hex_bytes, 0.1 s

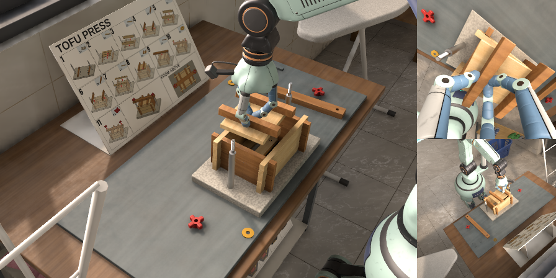R 98 666 800, -2 100 0, 51 1 86, 10, tips 0 -20 146, 6 7 142, -6 7 142. Base. Camera 848, 1 68 74, 100 -1 0

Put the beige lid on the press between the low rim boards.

7E580D85A7FD807850FFF8007FA80E7B98237DB8498267DC800800800
